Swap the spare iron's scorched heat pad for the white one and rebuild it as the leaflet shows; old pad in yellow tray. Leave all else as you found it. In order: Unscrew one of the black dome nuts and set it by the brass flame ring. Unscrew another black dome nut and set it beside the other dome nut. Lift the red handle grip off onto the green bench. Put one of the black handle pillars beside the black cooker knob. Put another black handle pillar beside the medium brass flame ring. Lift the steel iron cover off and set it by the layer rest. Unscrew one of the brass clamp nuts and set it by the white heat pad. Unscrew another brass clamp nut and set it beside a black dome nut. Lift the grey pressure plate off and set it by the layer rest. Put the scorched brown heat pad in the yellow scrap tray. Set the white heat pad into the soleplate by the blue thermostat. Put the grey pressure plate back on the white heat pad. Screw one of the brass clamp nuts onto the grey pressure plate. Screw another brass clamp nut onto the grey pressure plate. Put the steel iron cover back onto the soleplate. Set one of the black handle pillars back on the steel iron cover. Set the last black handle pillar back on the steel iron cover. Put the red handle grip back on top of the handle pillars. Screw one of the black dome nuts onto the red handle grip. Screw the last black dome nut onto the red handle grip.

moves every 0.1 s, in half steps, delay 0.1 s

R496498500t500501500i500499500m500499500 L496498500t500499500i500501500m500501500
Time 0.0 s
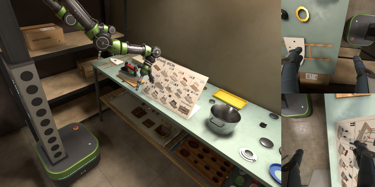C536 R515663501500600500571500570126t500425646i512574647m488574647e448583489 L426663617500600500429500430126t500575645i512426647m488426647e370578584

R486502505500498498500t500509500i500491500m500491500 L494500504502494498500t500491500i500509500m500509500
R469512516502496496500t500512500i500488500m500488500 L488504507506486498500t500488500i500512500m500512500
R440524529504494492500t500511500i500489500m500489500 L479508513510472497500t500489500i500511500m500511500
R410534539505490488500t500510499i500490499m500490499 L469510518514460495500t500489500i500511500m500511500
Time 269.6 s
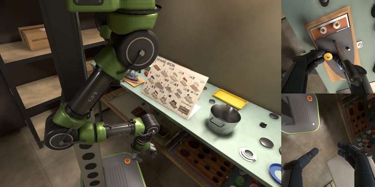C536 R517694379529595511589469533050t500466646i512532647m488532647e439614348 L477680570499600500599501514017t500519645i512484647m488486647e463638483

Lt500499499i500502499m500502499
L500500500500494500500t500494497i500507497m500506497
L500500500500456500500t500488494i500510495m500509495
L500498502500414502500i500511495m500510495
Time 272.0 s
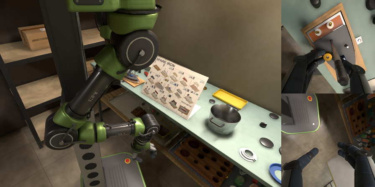C536 R517694379529595511589469533050t500466646i512532647m488532647e439614348 L477680570500600499594501533014t500517645i512485646m488487646e464639478

L498498500502370500500i500507498
L500498500502376500500t500492497i500506498m500505498
L500498500502412500500t500497499i500502499m500502499
L500498500502462500500t500501500i500499500m500499500
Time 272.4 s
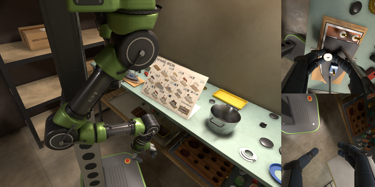C536 R517694378529595511589469533050t500466646i512532647m488532647e439614348 L477680570500600499553501585014t500517645i512486646m488487646e463639471

L500498500500530500500t500502500i500498500m500498500
L500500498500584500500t500502500i500498500m500498500
L500500498500618500500
L502500498500630498500
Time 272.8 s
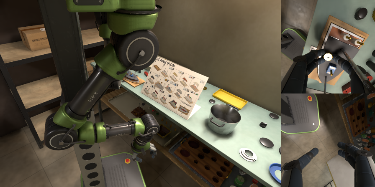C536 R517694378529595511589469533050t500466646i512532647m488532647e439614348 L477680570500600499554501584018t500520645i512484646m488485646e463639471

L502498500500632498500
L502498500500626498500t500501500i500504500m500504500
L500498500500588498500i500505500
L500498500500546498500m500505500
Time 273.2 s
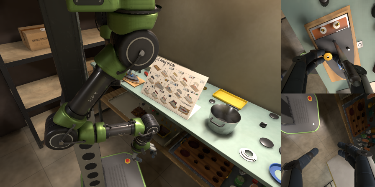C536 R517694379529595511589469533050t500466646i512532647m488532647e439614348 L477680570499600500599501513019t500521645i512484647m488486646e463638484

Li500501500m500501500
L502498498500494500500t500497499i500503498m500502499
L502498500500454500500t500492497i500506497m500505497
L502500500500412502500t500487496i500510496m500509496
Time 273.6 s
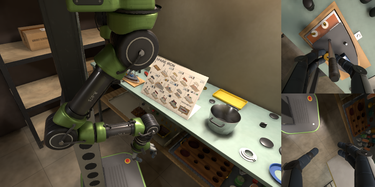C536 R517694379529595511589469533050t500466646i512532647m488532647e439614348 L477680570500600500600500505016t500520645i512486647m488487647e463638484

L500498500500382500500t500489496i500510496m500510496
L500498500502372500500
L500498500502368500500
L500498500502376500500t500493498i500507498m500507498
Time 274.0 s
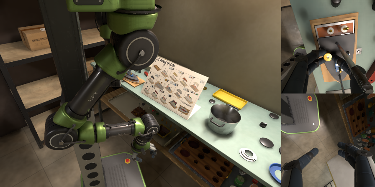C536 R517694379529595511589469533050t500466646i512532647m488532647e439614348 L477680570500600499575501566012t500517644i512488646m488488646e464639473

L500498500502412500500t500497499i500502499m500502499
L500498500504460500500t500501500i500499500m500499500
L500498500502528500500t500502500i500498500m500498500
L500498498500584500500
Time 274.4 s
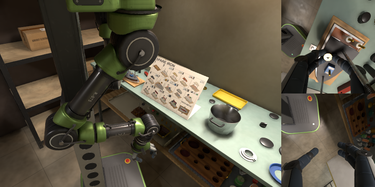C536 R517694378529595511589469533050t500466646i512532647m488532647e439614348 L477680570500600499537500593014t500518644i512487646m488487646e463638470

L500498500500618500500
L502500500500630500500
L502498500502632498500
L502498498500626498500t500503501i500499500m500503500
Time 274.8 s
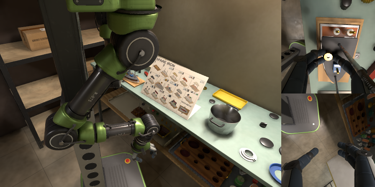C536 R517694379529595511589469533050t500466646i512532647m488532647e439614348 L477680570499600499587501549017t500520644i512485646m488486646e464639478

L500498498500588498500m500504500
hold
L500500500t500497499i500504499m500502499
L502500500500494500500t500491497i500508497m500506497
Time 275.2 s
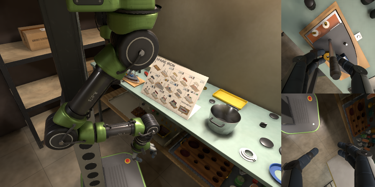C536 R517694379529595511589469533050t500466646i512532647m488532647e439614348 L477680570500600500600500503018t500521645i512484646m488488647e463638484

L502500502500456500500t500487496i500511496m500509496
L502498502500414500500
L500498502500384502500i500510497m500509496
L500498500500372500500t500495499i500506499m500506498
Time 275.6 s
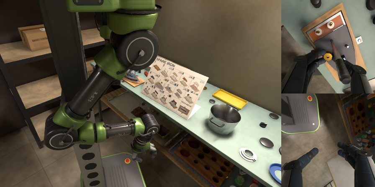C536 R517694379529595511589469533050t500466646i512532647m488532647e439614348 L477680570500600499594500533012t500517644i512487645m488489646e464639478

L498498500502370500500
L498498502502376500500
L500498502504414500500i500505498
L500498502504456500500
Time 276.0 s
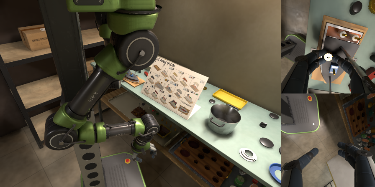C536 R517694378529595511589469533050t500466646i512532647m488532647e439614348 L477680570500600499546501589012t500518644i512488646m488489646e463638470

L500498502502486500500t500493498m500507497
hold
Lt500492497i500506497m500509496
Lt500491497i500507497m500510496
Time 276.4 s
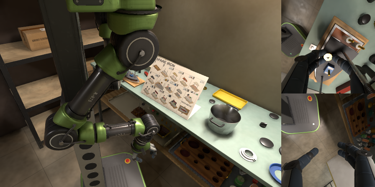C536 R517694378529595511589469533050t500466646i512532647m488532647e439614348 L477680570500600500535500594012t500517644i512487646m488488646e463638469

Lt500491496i500508497m500511496
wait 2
L500498500500500500500t500496499i500504499m500505498
L500498500500506500500t500500501i500501500m500500499
L500498500500544500500t500502500i500498500m500498500
L500500498498588500500t500502500i500498500m500498500
L500500498498620500500
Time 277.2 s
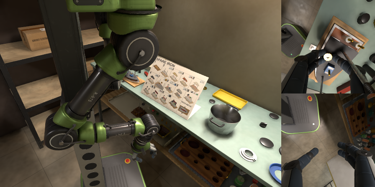C536 R517694378529595511589469533050t500466646i512532647m488532647e439614348 L477680570500600500547500588015t500519645i512486646m488487646e463638471

L502500498500630498500
L502498500500632498500
L502498500500626498500t500498501m500503500
L500498500500588498500t500497501i500499500m500504500
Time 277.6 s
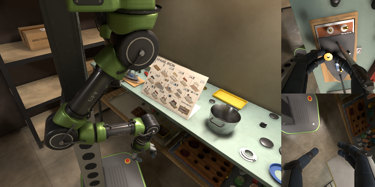C536 R517694379529595511589469533050t500466646i512532647m488532647e439614348 L477680570499600500595501531017t500520644i512485646m488486646e463639481

Lm500499500
Lt500499500i500502500m500501500
L500498500500494500500t500495497i500507498m500505498
L500500500500456502500t500489495i500510497m500510496
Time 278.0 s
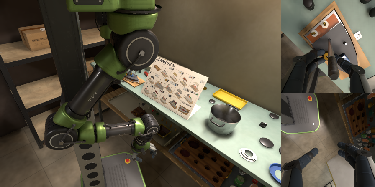C536 R517694379529595511589469533050t500466646i512532647m488532647e439614348 L477680570500600500600500502016t500518646i512484647m488486647e463638485

L500500502500414502500t500492497i500507498m500508497
L500498502500382500500t500492497m500508497
L500498502502372500500
L498498502502370500500i500506498m500507498
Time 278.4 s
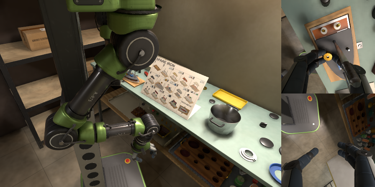C536 R517694378529595511589469533050t500466646i512532647m488532647e439614348 L477680570500600499586501551013t500517644i512486646m488488646e464639475

L498498502502376500500t500494498i500504498m500505498
L498498502502412500500t500498499i500501499m500502499
L498498500502462500500t500501500i500499500m500499500
L500498500502530500500t500502500i500497500m500498500
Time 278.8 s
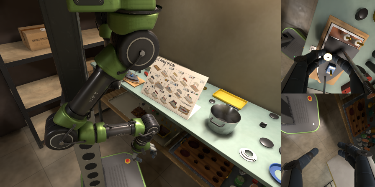C536 R517694378529595511589469533050t500466646i512532647m488532647e439614348 L477680570500600499538501593014t500518644i512486646m488487646e463638470

L500500498500584500500t500502500
L502500498500618500500
L502500498500630498500
L502498500500634498500
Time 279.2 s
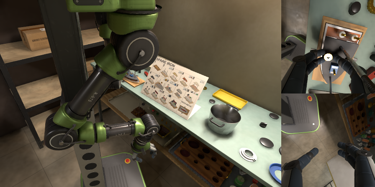C536 R517694378529595511589469533050t500466646i512532647m488532647e439614348 L477680570499600499569501572018t500520645i512484646m488485646e464639473

L502498500500626498500t500498501i500503501m500503500
L502498500500588498500t500497501m500504500
Li500504501m500499500
Lt500496500i500499500m500499500
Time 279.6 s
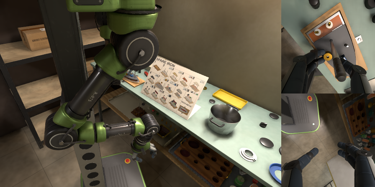C536 R517694379529595511589469533050t500466646i512532647m488532647e439614348 L477680570500600500600500505016t500519645i512484647m488486647e463638484

L500498500500494500500t500498499i500504499m500503499
L500500500500456500500t500493497i500507497m500508497
L500500500500414500500t500491496i500510496m500511496
L500498500500382500500m500510497
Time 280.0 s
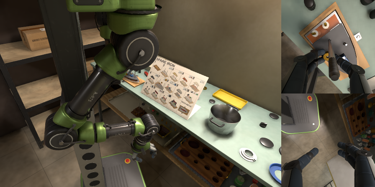C536 R517694379529595511589469533050t500466646i512532647m488532647e439614348 L477680570500600500599500516015t500517645i512485647m488486646e463639481

L500498500500372500500i500508497
L498498500502370500500m500508498
L498498500502376500500t500493498i500506498m500506498
L500498502502412500500t500497499i500502499m500502499
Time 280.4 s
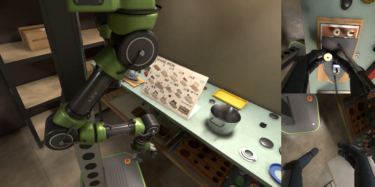C536 R517694378529595511589469533050t500466646i512532647m488532647e439614348 L477680570500600499560501580013t500518645i512486646m488488646e463639471

L500498502502462500500t500501500i500499500m500499500
L500498500502530500500t500502500i500497500m500497500
L500500498500584500500t500502500
L502500498500618500500i500498500
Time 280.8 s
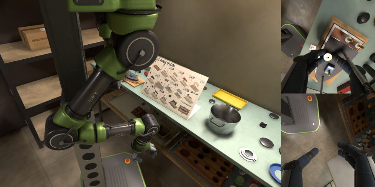C536 R517694378529595511589469533050t500466646i512532647m488532647e439614348 L477680570500600500548500588017t500519645i512484646m488485647e463639471

L502500498500630500500t500501500
L502498500500632498500
L502498498500626498500t500496500i500504500m500504500
L500498500500588498500i500505500m500505500
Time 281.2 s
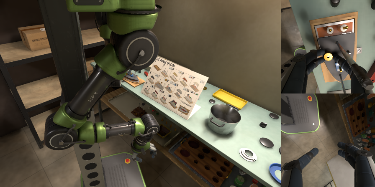C536 R517694379529595511589469533050t500466646i512532647m488532647e439614348 L477680570499600500595501531020t500520645i512483647m488485647e463639481

Lt500496500m500505500
Li500499500m500501500
L502498500500494500500t500495498i500504498m500504498
L502498500500456500500t500490496i500508497m500507497
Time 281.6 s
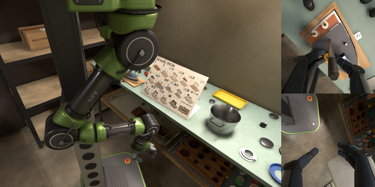C536 R517694379529595511589469533050t500466646i512532647m488532647e439614348 L477680570500600500600500502015t500518646i512485647m488487647e463638484

L500500500500414500500t500488495i500510496m500509496
L500498500500382500500t500490496m500510496
L498498500500372500500t500489496
L498498500502370500500t500492497i500506498m500508497
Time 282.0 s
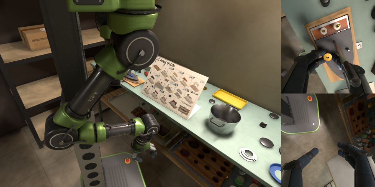C536 R517694379529595511589469533050t500466646i512532647m488532647e439614348 L477680570499600499586501551012t500516645i512487646m488488646e464639475

L498498500502376500500t500493498i500505499m500506498
L500498500502412500500t500498499i500502499m500502499
L500498500502462500500t500501500i500499500m500499500
L500498500502530500500t500502500i500498500m500498500
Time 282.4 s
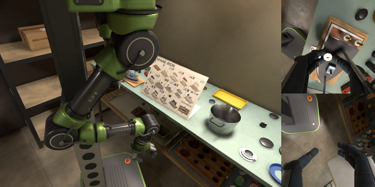C536 R517694378529595511589469533050t500466646i512532647m488532647e439614348 L477680570500600499538501593013t500517645i512486646m488488646e463638470

L500500498500584500500t500502500i500497500m500497500
L500500498500618500500
L502500498500630500500
L502498500502632498500
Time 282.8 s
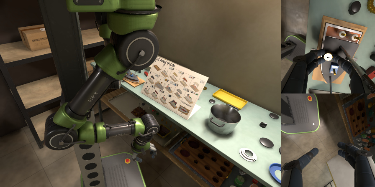C536 R517694378529595511589469533050t500466646i512532647m488532647e439614348 L477680570499600499576501565018t500520645i512483646m488485647e464639475

L502498500500626498500t500497500i500504500m500504500
L500498500500588498500t500496500m500505500
hold
Lt500499499i500501499m500502499
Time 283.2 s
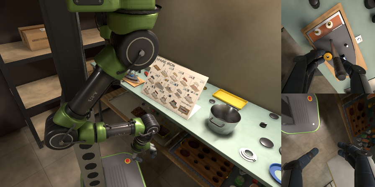C536 R517694379529595511589469533050t500466646i512532647m488532647e439614348 L477680570500600500600500505015t500518645i512485647m488487647e463638484

L500498500500494500500t500494498i500505498m500505498
L500500500500456500500t500491496i500507497m500507497
L500498500500414500500
L500498500500382500500t500491497i500507498m500507497
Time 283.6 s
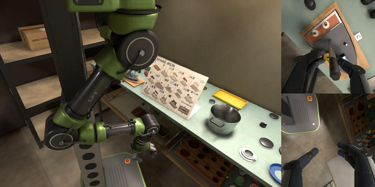C536 R517694379529595511589469533050t500466646i512532647m488532647e439614348 L477680570500600500599500516013t500517645i512486646m488488647e463639481

L500498500500372500500t500491497m500508497
L498498500502368500500t500490496i500506498m500510496
L500498498502376500500t500488495m500513495
L502494498504412500500t500488495m500515494
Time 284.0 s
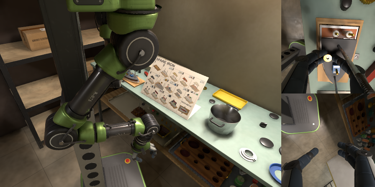C536 R517694379529595511589469533050t500466646i512532647m488532647e439614348 L477680570500600499561501579011t500516644i512491645m488485647e463639471

L502490500502454500500i500502499
Li500503499
hold
hold
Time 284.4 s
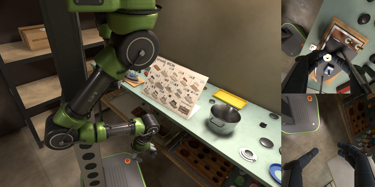C536 R517694379529595511589469533050t500466646i512532647m488532647e439614348 L477680570500600499536501593011t500516644i512489645m488486647e463638470

hold
Lt500492498m500513495
Lt500494498i500502499m500511495
hold
